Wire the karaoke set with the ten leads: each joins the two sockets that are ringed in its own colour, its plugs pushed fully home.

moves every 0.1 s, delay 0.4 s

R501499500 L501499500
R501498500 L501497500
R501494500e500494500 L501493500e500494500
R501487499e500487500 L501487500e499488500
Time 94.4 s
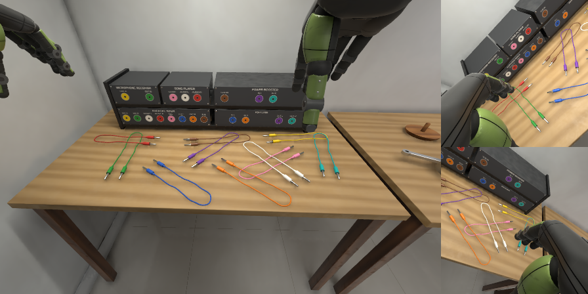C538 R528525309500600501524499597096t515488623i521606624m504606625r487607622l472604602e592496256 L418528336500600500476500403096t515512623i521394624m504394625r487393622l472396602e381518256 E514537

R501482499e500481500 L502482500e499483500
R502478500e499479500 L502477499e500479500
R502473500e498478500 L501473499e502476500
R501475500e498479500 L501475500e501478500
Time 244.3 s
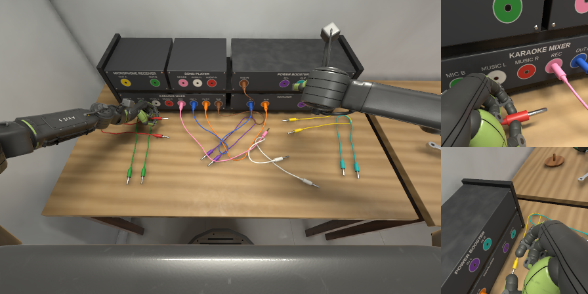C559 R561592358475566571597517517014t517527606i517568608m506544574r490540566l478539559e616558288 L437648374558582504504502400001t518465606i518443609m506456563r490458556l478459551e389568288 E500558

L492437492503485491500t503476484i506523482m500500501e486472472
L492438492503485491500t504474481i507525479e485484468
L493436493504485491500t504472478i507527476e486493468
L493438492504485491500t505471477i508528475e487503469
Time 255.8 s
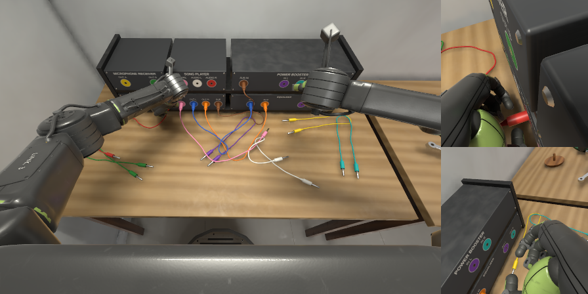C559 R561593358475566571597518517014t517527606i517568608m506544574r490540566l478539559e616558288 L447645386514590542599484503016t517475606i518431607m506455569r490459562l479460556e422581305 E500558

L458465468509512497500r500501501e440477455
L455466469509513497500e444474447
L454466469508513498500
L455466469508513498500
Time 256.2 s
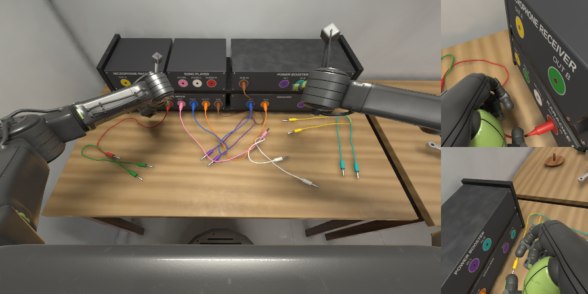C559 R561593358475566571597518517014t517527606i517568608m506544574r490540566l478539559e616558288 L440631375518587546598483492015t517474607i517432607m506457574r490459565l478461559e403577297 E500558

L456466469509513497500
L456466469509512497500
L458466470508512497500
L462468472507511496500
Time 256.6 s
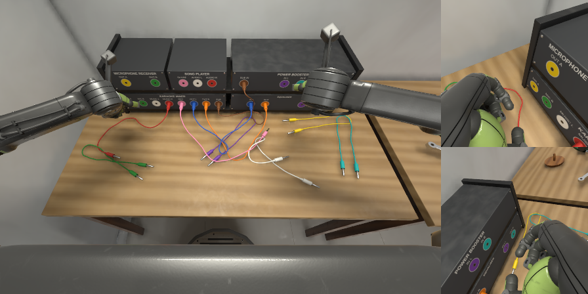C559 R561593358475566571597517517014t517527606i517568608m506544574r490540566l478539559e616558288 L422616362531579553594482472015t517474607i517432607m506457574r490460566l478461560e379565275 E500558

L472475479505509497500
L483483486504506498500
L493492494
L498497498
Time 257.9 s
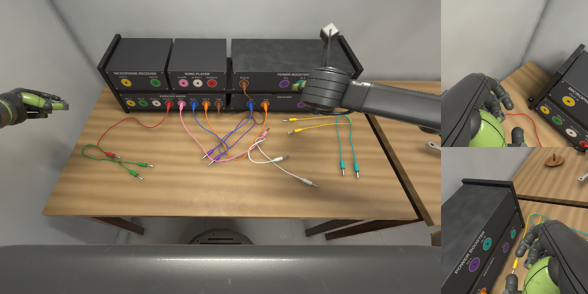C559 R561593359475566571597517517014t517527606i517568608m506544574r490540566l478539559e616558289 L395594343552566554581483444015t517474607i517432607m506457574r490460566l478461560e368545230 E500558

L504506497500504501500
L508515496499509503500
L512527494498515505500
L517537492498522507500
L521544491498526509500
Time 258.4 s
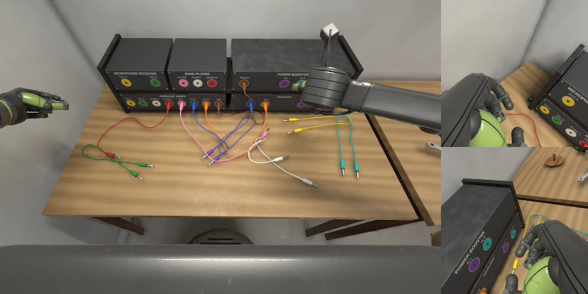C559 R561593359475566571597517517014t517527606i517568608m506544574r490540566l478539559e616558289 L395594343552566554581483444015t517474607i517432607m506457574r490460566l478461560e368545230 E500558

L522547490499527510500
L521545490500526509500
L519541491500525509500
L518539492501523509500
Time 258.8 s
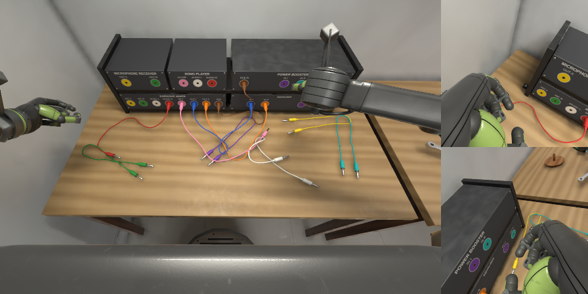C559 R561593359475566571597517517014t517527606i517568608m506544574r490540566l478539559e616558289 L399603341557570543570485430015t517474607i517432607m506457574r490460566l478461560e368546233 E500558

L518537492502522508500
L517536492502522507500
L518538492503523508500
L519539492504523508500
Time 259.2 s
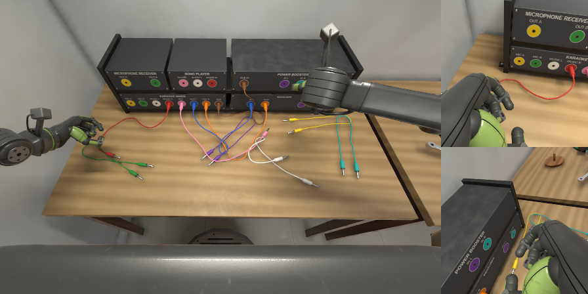C559 R561593359475566571597517517014t517527606i517568608m506544574r490540566l478539559e616558289 L409626336559579516535492407015t517474607i517432607m506457574r490460566l478461560e368552241 E500558

L515531493503519506500
L510520495502513504500
L505509497502507502500
L502502498501502501500
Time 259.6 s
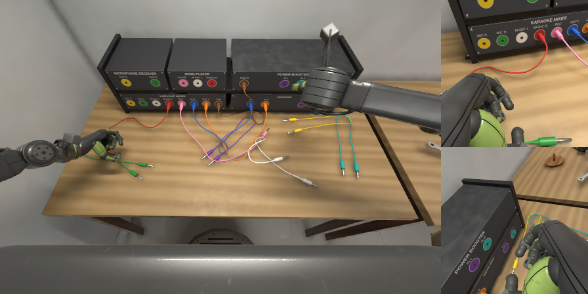C559 R561593359475566571597517517014t517527606i517568608m506544574r490540566l478539559e616558289 L417644332553585499503497400015t517474607i517432607m506457574r490460566l478461560e369561249 E500558

hold
hold
hold
hold
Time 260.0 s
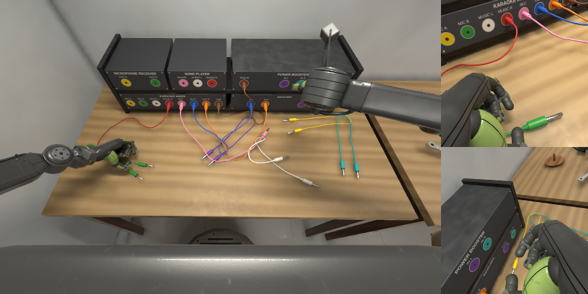C559 R561593359475566571597517517014t517527606i517568608m506544574r490540566l478539559e616558289 L421654329547588492482500402015t517474607i517432607m506457574r490460566l478461560e371569252 E500558

hold
L500499500
hold
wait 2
L502500498500496499500
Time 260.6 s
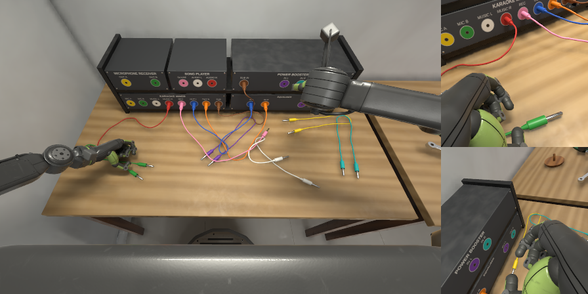C559 R561593359475566571597517517014t517527606i517568608m506544574r490540566l478539559e616558289 L421654329546588492482500402015t517474607i517432607m506457574r490460566l478461560e371569252 E500558

L504501497500492499500
L505502497500491499500
L505501498500492499500
L508500498501494497500e500491509
L510499498501494497500e500488515
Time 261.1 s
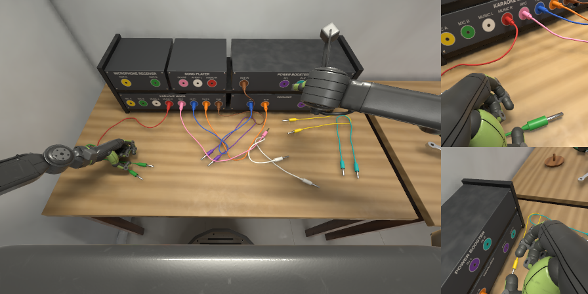C559 R561593359475566571597517517014t517527606i517568608m506544574r490540566l478539559e616558289 L421655330547588493485500401015t517474607i517432607m506457574r490460566l478461560e371569252 E500558

L504502498500493499500
L500503497499493501500
L501503496499493500500
L504504497500491499500
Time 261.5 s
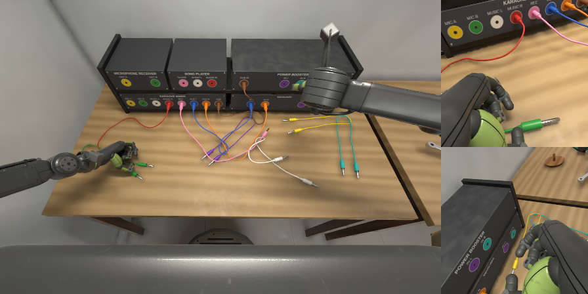C559 R561593359475566571597517517014t517527606i517568608m506544574r490540566l478539559e616558289 L424655329550587499496501400015t517474607i517432607m506457574r490460566l478461560e371566254 E500558

L507508496500487498500
L507510496500488498500
L503511497500494499500
L502509498500498500500
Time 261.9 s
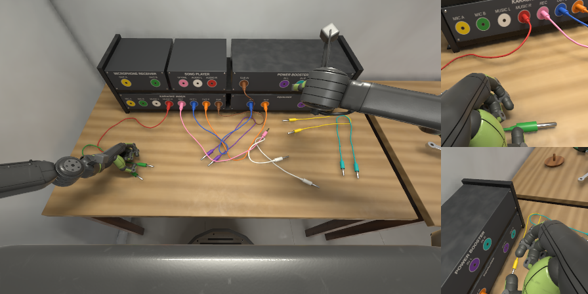C559 R561593359475566571597517517014t517527606i517568608m506544574r490540566l478539559e616558289 L425656329550586503505501400015t517474607i517432607m506457574r490460566l478461560e372561260 E500558

L500506499
L500503499
L500502499
Li500501500l501499500
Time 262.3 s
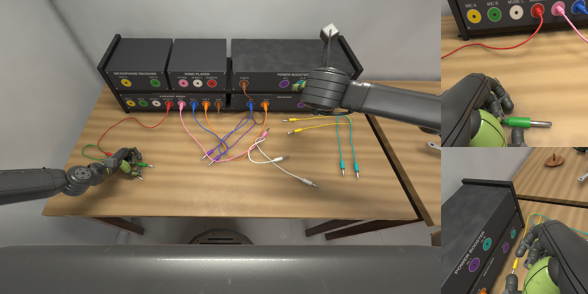C559 R561593359475566571597517517014t517527606i517568608m506544574r490540566l478539559e616558289 L427661328552585512522500402015t517474607i517432607m506457574r490460566l478461560e373563263 E500558

Lt498499500
hold
Lt499495500i500505500
hold
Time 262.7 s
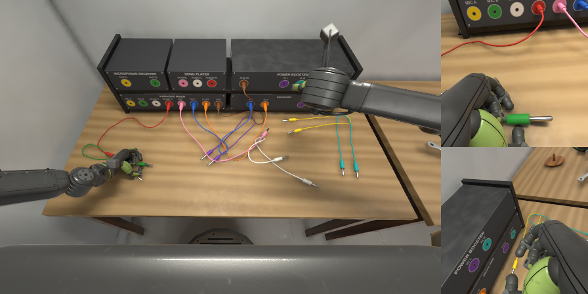C559 R561593359475566571597517517014t517527606i517568608m506544574r490540566l478539559e616558289 L427662328551585512522500403015t518474606i517432607m506457574r490460566l478461560e373564264 E500558

hold
Li500505500
Lt499498500
Lt499502500i501504500
Lt499503500i501505500
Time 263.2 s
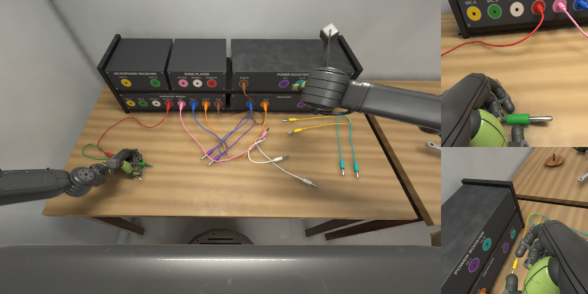C559 R561593359475566571597517517014t517527606i517568608m506544574r490540566l478539559e616558289 L427662328551585512522501403010t518471606i518436607m506457574r490460566l479461559e373564264 E500558

hold
Li500504501
Lt499499501i500501500
Lt499496500i500502499m500500497r500499498l500500499
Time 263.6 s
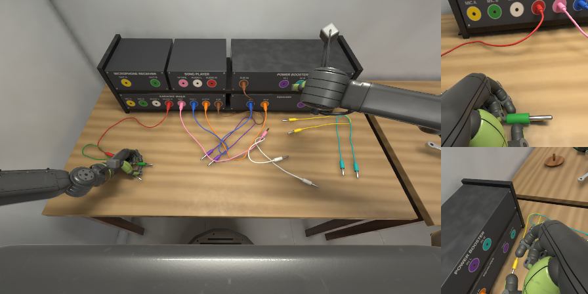C559 R561593359475566571597517517014t517527606i517568608m506544574r490540566l478539559e616558289 L427662328551585512522501403006t518470606i518440607m506457574r490460566l479461559e373564264 E500558

Lt500495499i501503498r500500497l500500497
Lm500500497
Lt499497499i500504498m500500497r500500497
Lt499497499m500500497r500500497l500500498
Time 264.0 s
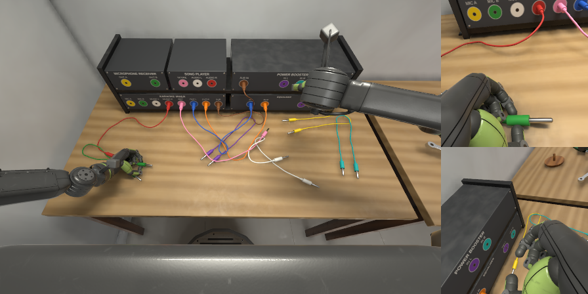C559 R561593359475566571597517517014t517527606i517568608m506544574r490540566l478539559e616558289 L427662329551585512523501403006t518471606i519443608m506457574r490460566l479461559e373564264 E500558

Lm500500497l500500498
Li501505499m500500497r500500497l500499498
Lt499490495i502512495r500499498
Lt501479487i504521486m500499498l500499499
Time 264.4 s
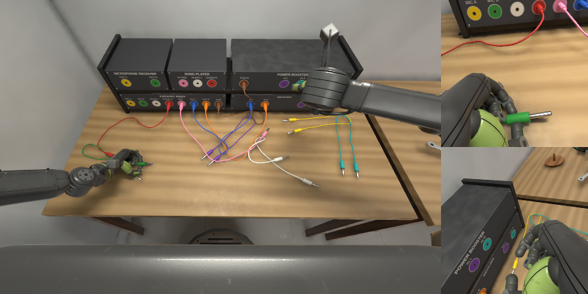C559 R561593359475566571597517517014t517527606i517568608m506544574r490540566l478539559e616558289 L427662328551585512522501403003t519468606i519444607m506457570r490460562l479461556e373564264 E500558

Lt503470478i507528476m500499498r500499499l500499499e501499504
Lt503470477m500499498r500499498l500499498
L501498498i507528476m500499497
L500494498i507528477r500499498l500499498
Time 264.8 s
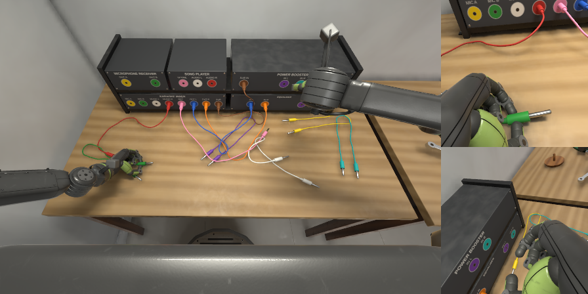C559 R561593359475566571597517517014t517527606i517568608m506544574r490540566l478539559e616558289 L427662329551585512523501403002t519467606i519444608m507457567r490460559l479460554e373564264 E500558

L499487500t503473481i506527479
L496478502501501500500t503477484i506525482m500499498r499499498l500499498
L488468505501503499500t502480488i505522486m500499497r499499498
L481462507500504499500t501484491i504519489r500499498l500499498
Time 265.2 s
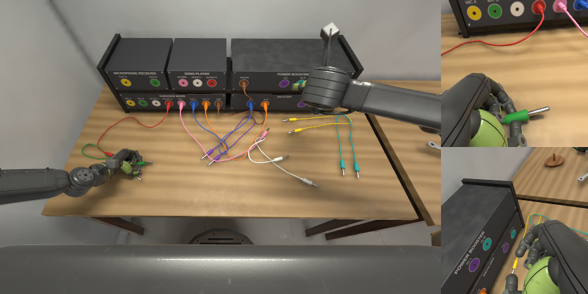C559 R561593359475566571597517517014t517527606i517568608m506544574r490540566l478539559e616558289 L427662328551585512522500403000t519465605i519444607m507455565r490459558l478459552e373563264 E500558

L477461509500504498500t501485491i504518489m500500499r500499499l500500499
L478463509501504497500t501486491i504517489m500501501
L486473506501503498500l500501501
L495483502500502499500r500500501
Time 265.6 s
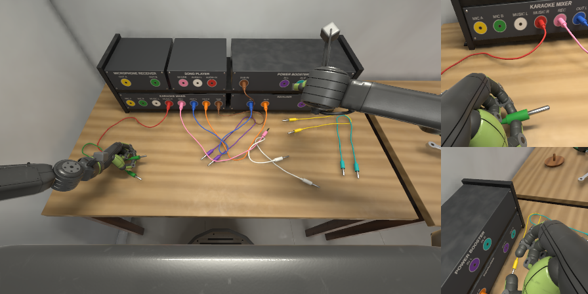C559 R561592359475566571597517517014t517527606i517568608m506544574r490540566l478539559e616558289 L423651330552585511520501402001t519465606i518444608m507454561r490458555l478457550e371558259 E500558

L498488500
L499488500500501500500e499499493
L499488500
L498486499
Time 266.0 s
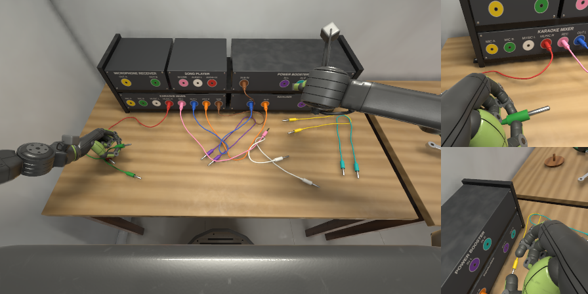C559 R561592359475566571597517517014t517527606i517568608m506544574r490540566l478539559e616558289 L416638333555583509515501401001t519465606i519444608m507455562r490457555l478458550e369551251 E500558

L497483500500501500500
L499486499
L500488500500501500500
L500481501500502500500
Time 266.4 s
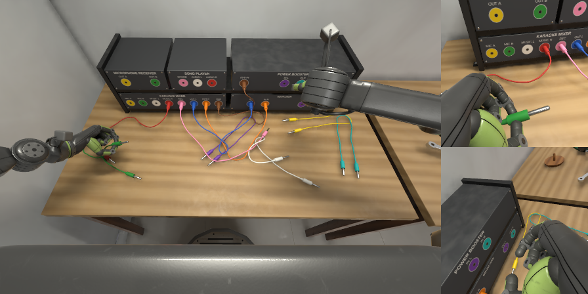C559 R561593359475566571597517517014t517527606i517568608m506544574r490540566l478539559e616558289 L415635333556583508514500401001t519465606i519444608m507455562r490457556l477458550e368550249 E500558

L499462500500503499500
Re500500501 L498443500500504498500e499503476
L498436499500505498500t501483490i504519488m500500501l501500500e499501482
L499437499500505498500t501480488i505521485e499500490
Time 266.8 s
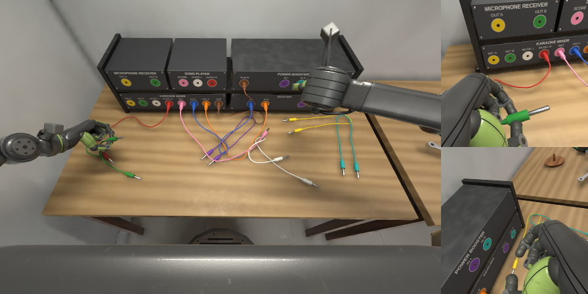C559 R561592359475566571597517517014t517527606i517568608m506544574r490540566l478539559e616558289 L414628334556583507512500401001t519465606i519444608m507455562r490457556l477458550e368551245 E500558

L499437500500505498500t502477485i506524482
L499436500500505497500t502474482i506526479
L499436500500505497500t503471479i507528476
L499437500500505498500t503470477i507529474
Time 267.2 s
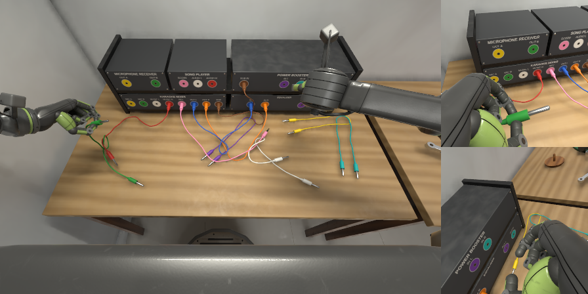C559 R561593359475566571597517517014t517527606i517568608m506544574r490540566l478539559e616559289 L413605334558581504506500400001t519465606i519444608m507455562r490457556l478458550e368553236 E500558

L499437500500505498500
L498437500500505498500
L498437500500505498500i508530473
L499437500500505498500
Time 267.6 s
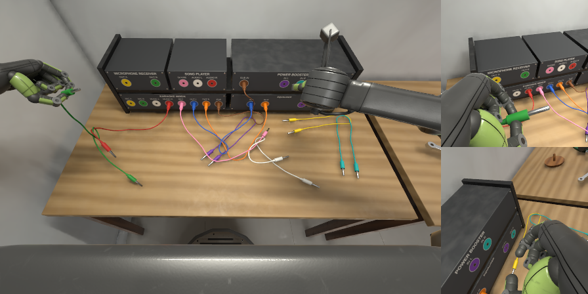C559 R561593359475566571597517517014t517527606i517568608m506544574r490540566l478539559e616559289 L412577334561579500499500400000t519465606i519444608m507455563r490457556l478458550e368552235 E500558

L499437500500505498500
L499438500500505498500e507473526
L500441500500505498500e509470525
L500447499500504498500e510472522
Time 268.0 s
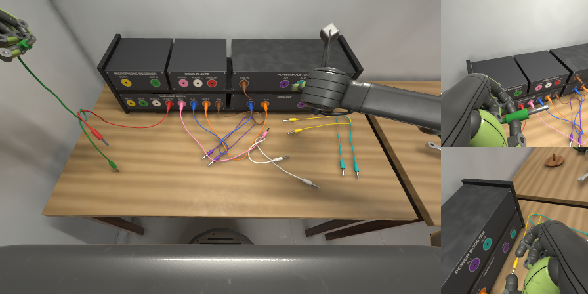C559 R561593359475566571597517517014t517527606i517568608m506544574r490540566l478539559e616559289 L411553335563577496493500400000t518464605i519443608m507455563r490457556l478458550e368547243 E500558

L500461499500503499500
L500476499500502500500
L501488499
hold
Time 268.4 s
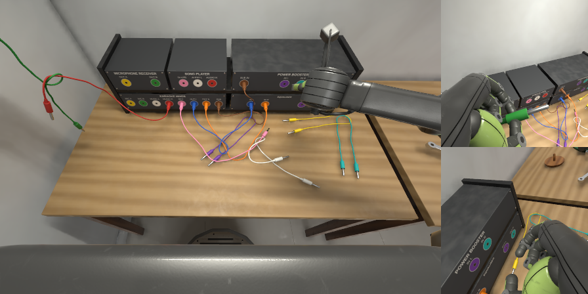C559 R561593359475566571597517517014t517527606i517568608m506544574r490540566l478539559e616559289 L410526335565575491486500401000t518464605i518443608m507455563r490457556l478458550e371535254 E500558

Lt504472479
hold
hold
L501499498
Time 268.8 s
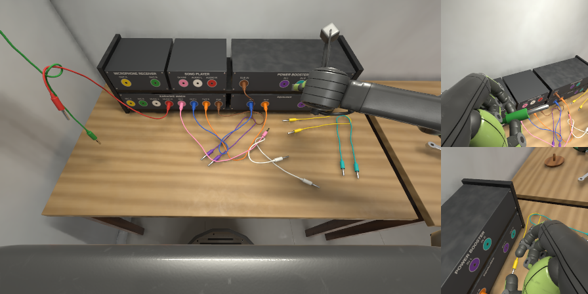C559 R561593359475566571597517517014t517527606i517568608m506544574r490540566l478539559e616559289 L409515335565575489483500402000t518464605i518443608m507455563r490457556l478458550e373529259 E500558

L502499498
L502499498
hold
hold
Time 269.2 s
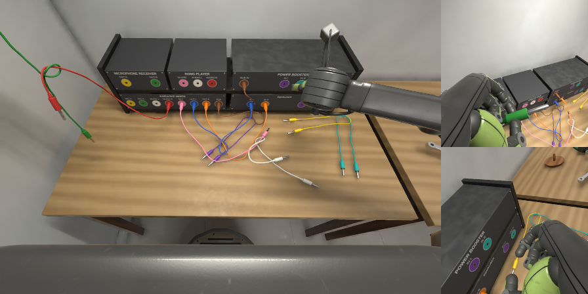C559 R561593359475566571597517517014t517527606i517568608m506544574r490540566l478539559e616559289 L409515335566575489483500401000t519463605i518443608m507455563r490457556l478458550e373529259 E500558

hold
hold
hold
hold
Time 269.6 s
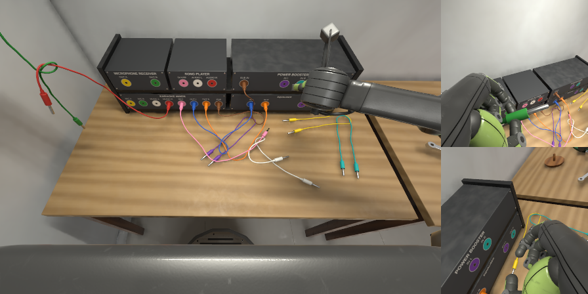C559 R561593359475566571597517517014t517527606i517568608m506544574r490540566l478539559e616559289 L410515335566575489483500401000t519463605i518443608m507455563r490457556l478458550e373529259 E500558

hold
hold
hold
hold
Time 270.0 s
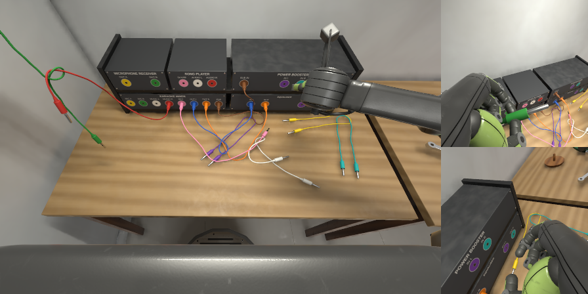C559 R561593359475566571597517517014t517527606i517568608m506544574r490540566l478539559e616559289 L410515335566575489483500401000t519463605i518443608m507455563r490457556l478458550e373529259 E500558

hold
hold
hold
hold
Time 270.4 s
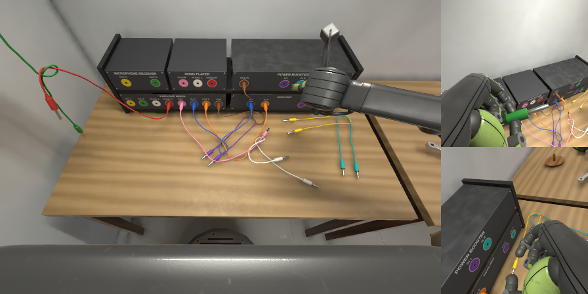C559 R561593359475566571597517517014t517527606i517568608m506544574r490540566l478539559e616559289 L410515335566575489483500401000t519463605i518443608m507455563r490457556l478458550e373529259 E500558

hold
hold
hold
hold
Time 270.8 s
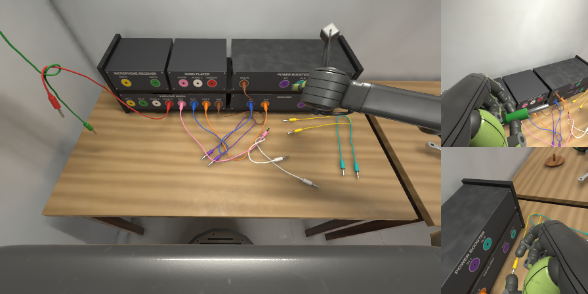C559 R561593359475566571597517517014t517527606i517568608m506544574r490540566l478539559e616559289 L410515335566575489483500401000t519463605i518443608m507455563r490457556l478458550e373529259 E500558

hold
hold
hold
hold
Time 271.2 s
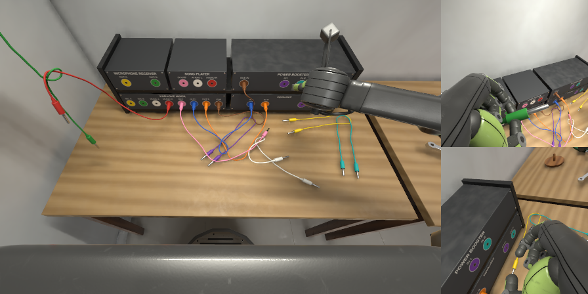C559 R561593359475566571597517517014t517527606i517568608m506544574r490540566l478539559e616559289 L410515335566575489483500401000t519463605i518443608m507455563r490457556l478458550e373529259 E500558

hold
hold
hold
hold
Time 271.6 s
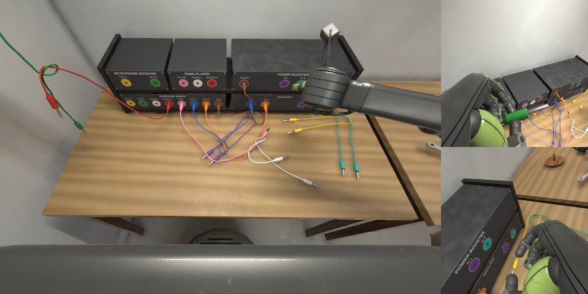C559 R561593359475566571597517517014t517527606i517568608m506544574r490540566l478539559e616559289 L410515335566575489483500401000t519463605i518443608m507455563r490457556l478458550e373529259 E500558

hold
hold
hold
hold
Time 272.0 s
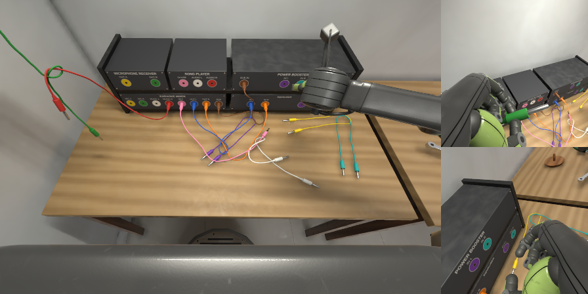C559 R561593359475566571597517517014t517527606i517568608m506544574r490540566l478539559e616559289 L410515335566575489483500401000t519463605i518443608m507455563r490457556l478458550e373529259 E500558

hold
hold
hold
Lt504473480i508530472
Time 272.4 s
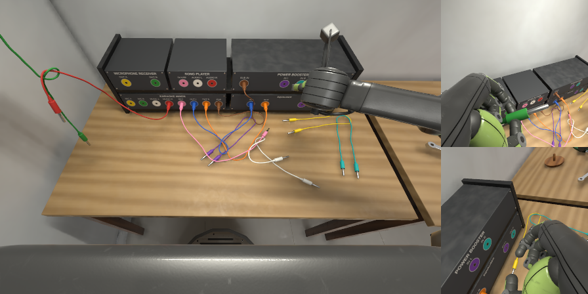C559 R561593359475566571597517517014t517527606i517568608m506544574r490540566l478539559e616559289 L410515335566575489483500401000t519463605i518443608m507455563r490457556l478458550e373529259 E500558

hold
hold
hold
hold
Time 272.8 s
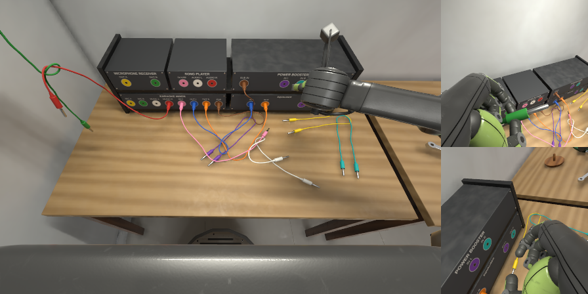C559 R561593359475566571597517517014t517527606i517568608m506544574r490540566l478539559e616559289 L410515335566575489483500401000t519463605i518443608m507455563r490457556l478458550e373529259 E500558

hold
hold
hold
hold
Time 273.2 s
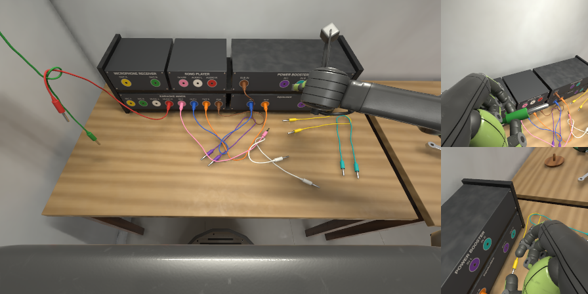C559 R561593359475566571597517517014t517527606i517568608m506544574r490540566l478539559e616559289 L410515335566575489483500401000t519463605i518443608m507455563r490457556l478458550e373529259 E500558

hold
hold
hold
hold
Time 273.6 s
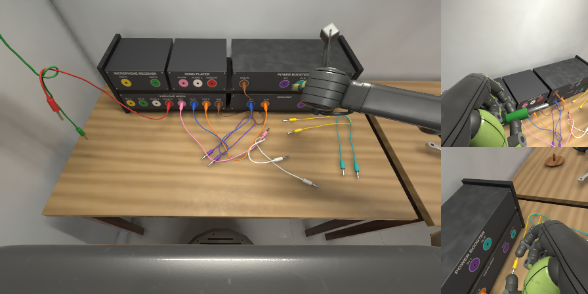C559 R561593359475566571597517517014t517527606i517568608m506544574r490540566l478539559e616559289 L410515335566575489483500401000t519463605i518443608m507455563r490457556l478458550e373529259 E500558

hold
hold
hold
hold
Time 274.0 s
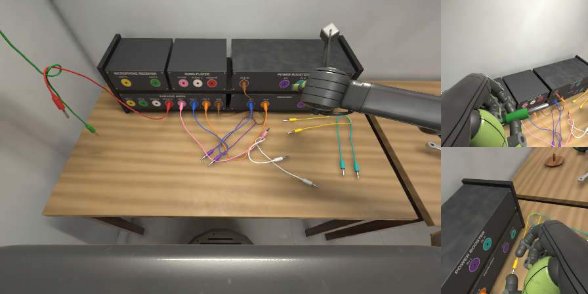C559 R561593359475566571597517517014t517527606i517568608m506544574r490540566l478539559e616559289 L410515335566575489483500401000t519463605i518443608m507455563r490457556l478458550e373529259 E500558

hold
hold
hold
hold
